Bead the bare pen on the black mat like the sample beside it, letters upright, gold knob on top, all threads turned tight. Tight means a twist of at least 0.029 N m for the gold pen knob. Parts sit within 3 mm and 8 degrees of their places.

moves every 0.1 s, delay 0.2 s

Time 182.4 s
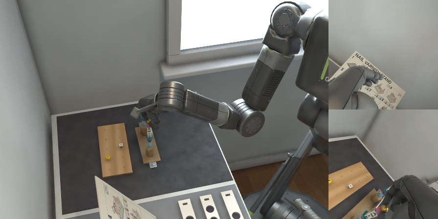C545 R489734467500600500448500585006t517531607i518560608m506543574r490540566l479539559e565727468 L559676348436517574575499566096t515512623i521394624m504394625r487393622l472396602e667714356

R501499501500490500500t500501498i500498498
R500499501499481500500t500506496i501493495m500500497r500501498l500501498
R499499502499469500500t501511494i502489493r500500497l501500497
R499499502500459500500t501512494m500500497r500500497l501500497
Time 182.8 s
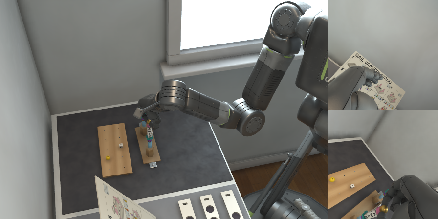C545 R489734467500600500439500579004t518532606i518558608m506543574r490540566l479539559e566728469 L559676348436517574576499566096t515512623i521394624m504394625r487393622l472396602e667714356

R500499501500454501500t501513494i503488494m500500497r500500497l501501497e507510540
R499498501499454501500m500500497r500500497l500500498e498507558
R499499502499453500500m500500497r500500497l500500498e489500571
R500499502500454500500t498512494m500500497r500500497l500500498
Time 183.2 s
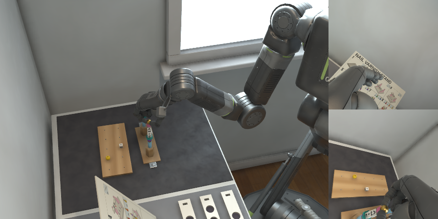C545 R489734467500600500406500533001t520534606i518557607m506544570r490540562l479540555e569732481 L559676348436517574576499566096t515512623i521394624m504394625r487393622l472396602e667714356

R500499502499461500500
R500498502499470500500m500500497r500501498l500501498
R500498502499482500500
R499498503
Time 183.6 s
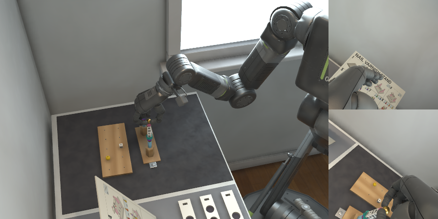C545 R488734466500600500403500474000t521537605i519556608m507544566r490540558l479540553e566732504 L559676348435517574575499566096t515512623i521394624m504394625r487393622l472396602e667714357

Rt497508496i503488492m500501498r499501499l500501499
hold
Rt498506497i502491494r500501499
R498498505t499502499i501497498m500499501r501500500
R498498506500502500500t500499500i500501500l500499501
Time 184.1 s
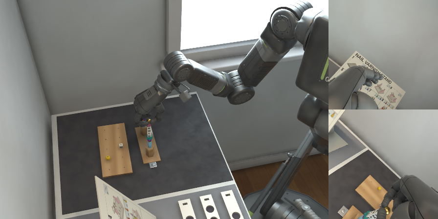C545 R489734466500600500407500464000t521538605i519555608m507545563r490542557l478541551e565731507 L559676348436517574575499566096t515512623i521394624m504394625r487393622l472396602e667714356

R498498506r500499501
R498498506500503500500t499499500i500502500
Rt499498501i500502499
R499499504499504500500t498495500i499506499m500500502r500500501l501500501
